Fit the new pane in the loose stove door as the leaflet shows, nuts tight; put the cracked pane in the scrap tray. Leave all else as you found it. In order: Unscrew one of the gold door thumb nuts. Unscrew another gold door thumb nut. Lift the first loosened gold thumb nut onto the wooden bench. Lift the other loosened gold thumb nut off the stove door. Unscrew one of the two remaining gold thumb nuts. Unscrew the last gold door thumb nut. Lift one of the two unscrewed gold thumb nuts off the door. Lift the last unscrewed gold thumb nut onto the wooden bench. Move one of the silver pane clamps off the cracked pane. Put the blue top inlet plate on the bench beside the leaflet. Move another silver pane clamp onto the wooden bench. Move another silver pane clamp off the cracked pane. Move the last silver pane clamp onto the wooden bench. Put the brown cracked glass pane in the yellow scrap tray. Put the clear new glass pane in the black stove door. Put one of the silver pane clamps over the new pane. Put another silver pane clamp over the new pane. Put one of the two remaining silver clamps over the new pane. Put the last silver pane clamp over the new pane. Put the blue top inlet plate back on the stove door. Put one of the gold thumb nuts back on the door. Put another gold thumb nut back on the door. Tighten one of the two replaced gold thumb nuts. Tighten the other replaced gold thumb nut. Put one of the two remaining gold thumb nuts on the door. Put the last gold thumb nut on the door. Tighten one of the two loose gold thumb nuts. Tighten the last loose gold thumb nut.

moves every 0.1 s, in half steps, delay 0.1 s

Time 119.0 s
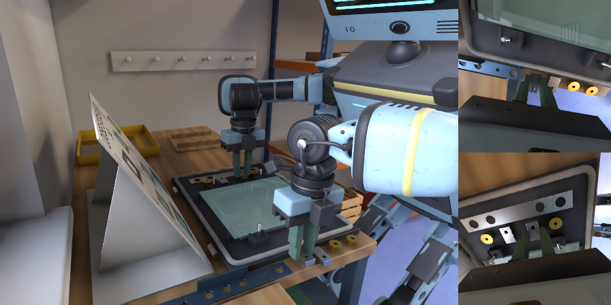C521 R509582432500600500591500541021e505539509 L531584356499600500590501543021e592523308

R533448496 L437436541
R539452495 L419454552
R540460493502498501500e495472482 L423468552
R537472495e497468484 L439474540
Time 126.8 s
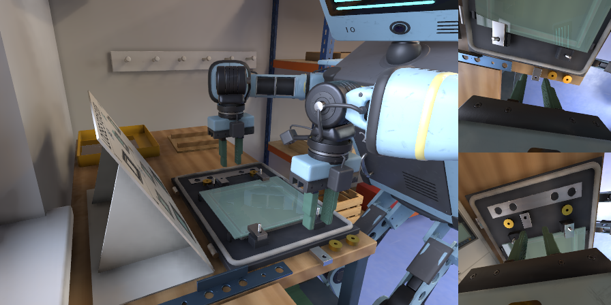C521 R497576426501600500591499542031e503535502 L541579360499600500591501542031e597522305

R489516501 L502524501
hold
L502500501
hold
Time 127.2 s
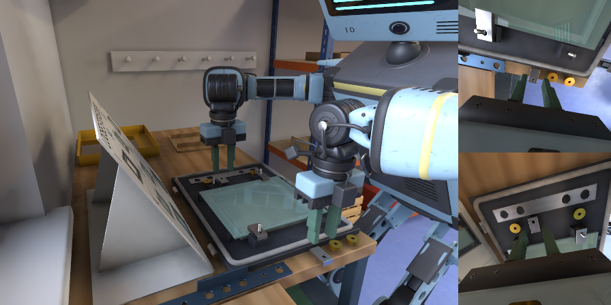C521 R494579426500600500591500542031e503536503 L542584360500600500591500542031e597524305

hold
hold
R500500500
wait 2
R501522498 L498522499
R501540496 L498542499e498512499
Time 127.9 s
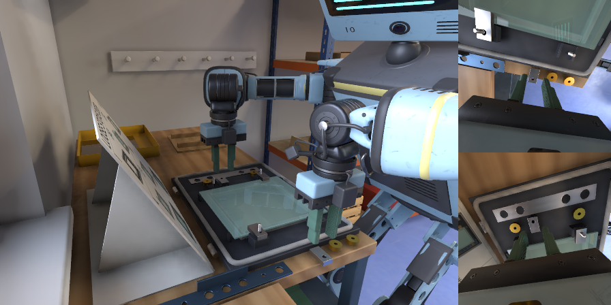C521 R494581426500600500591500542031e504536503 L542586360500600500591500542031e597525305

R501544498 L498546499
R500532500 L498534499
R500518500 L500520500
hold
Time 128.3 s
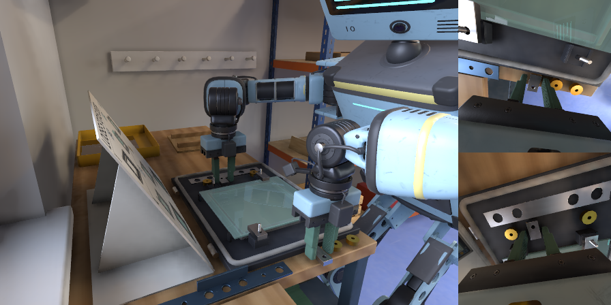C521 R494588426500600500591500542031e504540503 L542593360500600500591500542031e596527305

R500500500
R500500500500500500469 L500500500500500500469
hold
hold
hold
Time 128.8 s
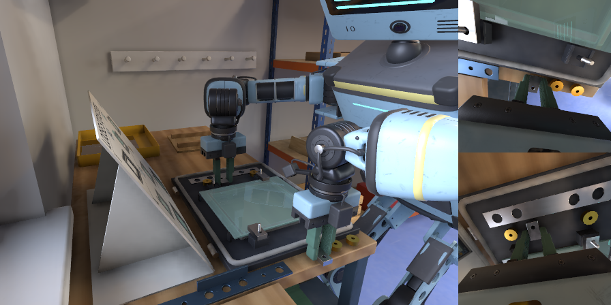C521 R494588426500600500591500542021e504540503 L542593360500600500591500542021e596527305

hold
hold
R500482500 L500474500
R499462497 L501446503
R493450489 L502428520
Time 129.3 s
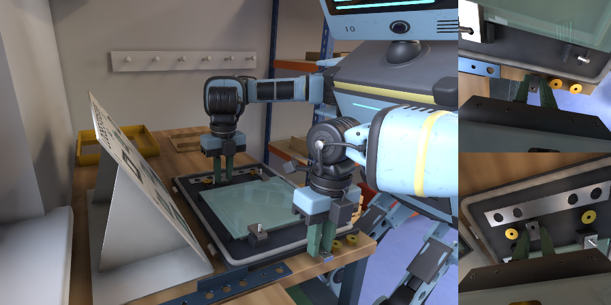C521 R494584426500600500591500542021e504538502 L542588360500600500591500542021e596525305

R486450479 L503426543
R480450471 L504438575e463460532
R477452468e495472461 L506454594e448462547
R477460468 L506466590500500500500e453470544
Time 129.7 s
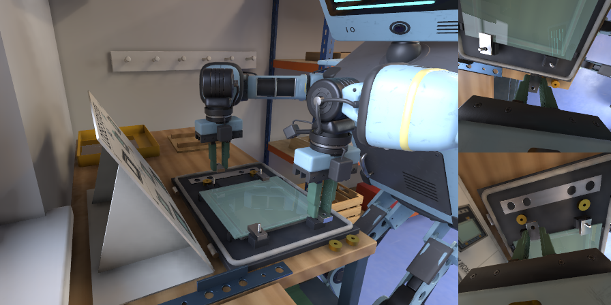C521 R491574420501600500591499542021e503533495 L543575374500600500591500542021e589517312

R478468468 L503474570
R488486479 L503490539
hold
hold
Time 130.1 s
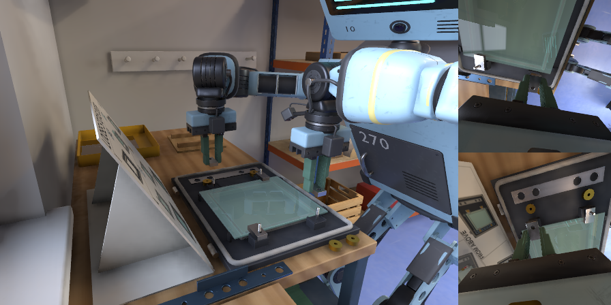C521 R488569415500600500591499542021e502530490 L543571384500600500591500542021e584514317

hold
hold
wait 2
R507514485 L502516494
R515530473 L505532491500498500500
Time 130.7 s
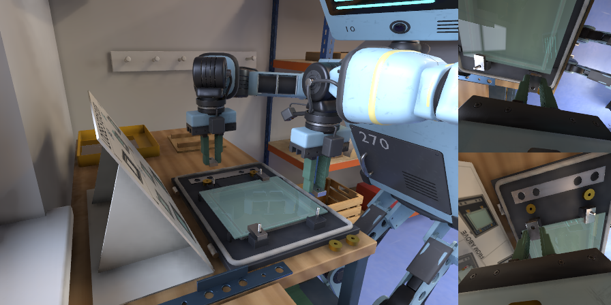C521 R488570415500600500591500542021e502530489 L543572384500600500591500542021e584515317

R513536477 L504534493
R508532488 L501528498
R503526497 L499522502
R500520500 L499518502
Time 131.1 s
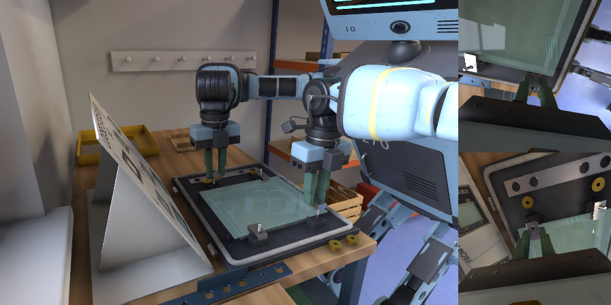C521 R490578411500600500591500542021e503534487 L544579383500600500590500543021e584519316

R500518500 L500520500
R500522500 L500524500
R500526500 L500526500
R500524500 L500524500e497506501
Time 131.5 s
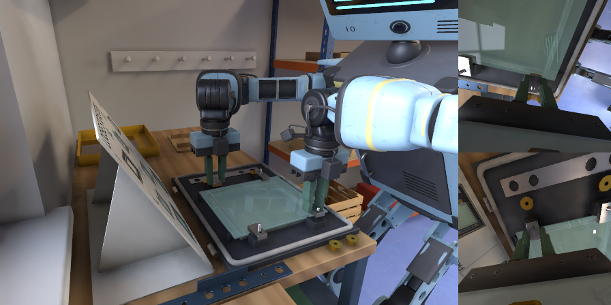C521 R490583411500600500591500542021e503536487 L544585383500600500590500543021e583522316

R500514500 L500516500
hold
R500502500
hold
R500502500500498500510 L500502500500500500510
hold
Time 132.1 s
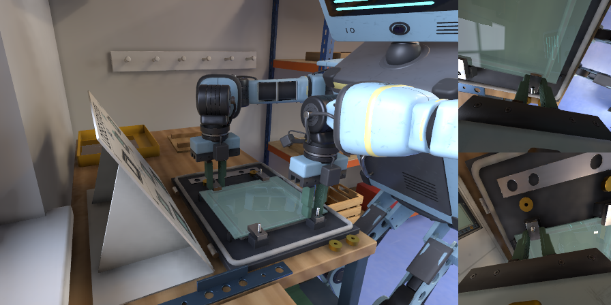C521 R490584411500600500591500542021e503537487 L544586383500600500590500543021e583522316

R500502500
hold
R500498500 L500498500500498500500
R500480500 L500474500500490500500
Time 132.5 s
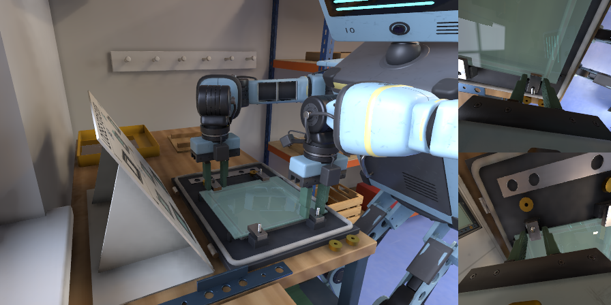C521 R490584411500600500590500543031e503538487 L544586383500600500590500543031e583522316

R502462501 L495448496500478500500
R511458512 L474448475500458500497
R522466524500502500500 L448462452502442501500
R533474535 L426480435502432501500e508488496
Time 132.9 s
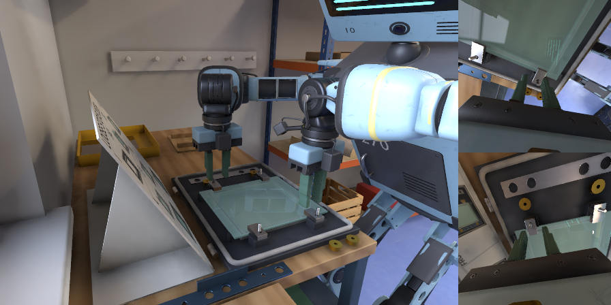C521 R493576415500600500591500542031e502534490 L536575376500600501569500572028e585517315

R543480545 L414494425500430500497e499494502
R550490553 L409500422500432500500e491502508
R557498560 L409500422499432502500e483508514
R559500560 L409498422499430502500e474506523
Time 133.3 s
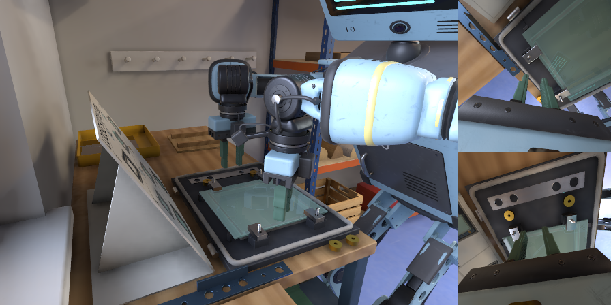C521 R503574425500600500591500542031e503533501 L519575361500600501530499595025e583517317

R557502560 L411502422499430502496e468510530
R550508553 L413506423499430502500e461510538
R543514545 L421512431499432502500
R530524530 L447532454499442502500
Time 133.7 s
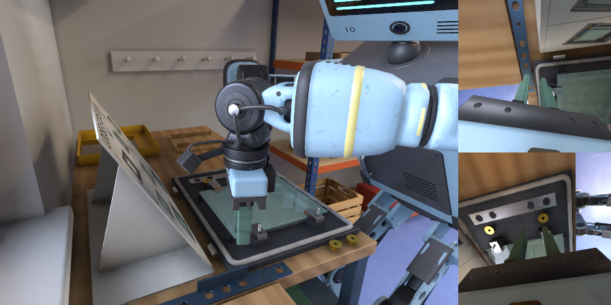C521 R514575436499600500591501542031e506534512 L500576345500600501478499598021e575520325

R519530519 L475552480500454500500
R510520509 L490536493497474501500
L497512497497492501500
hold
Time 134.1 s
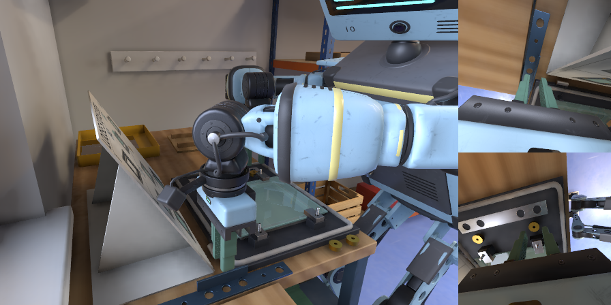C521 R516580439500600500591500542031e507536515 L497583342500600500458500591021e573524327

hold
L499502502
hold
hold
hold
